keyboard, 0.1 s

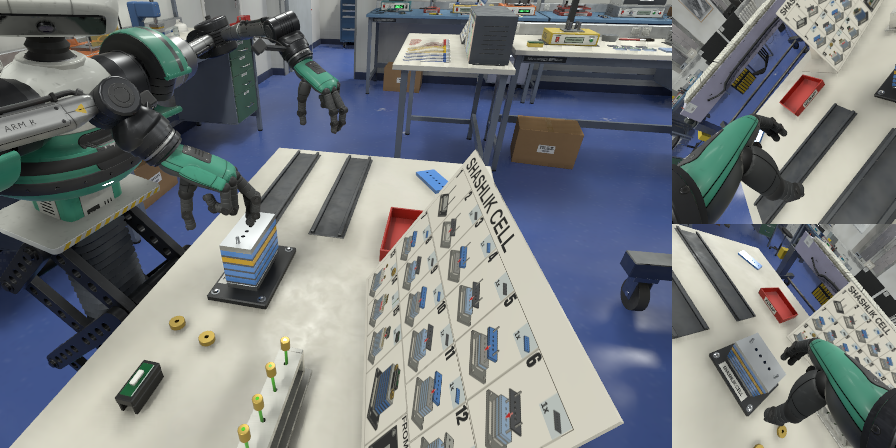R -186 344 546, 0 100 0, 98 0 21, 77, tips 14 0 125, 24 93 125, 6 93 126, -10 40 66, -22 39 60. L -40 312 913, 0 100 -1, -84 1 54, 77, tips 15 -1 124, 24 -93 126, 6 -93 125, -10 -40 66, -21 -39 60. Base. Camera 496, 0 54 84, 100 0 0

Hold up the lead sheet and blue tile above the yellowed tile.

R> d5 w7 e4 x1
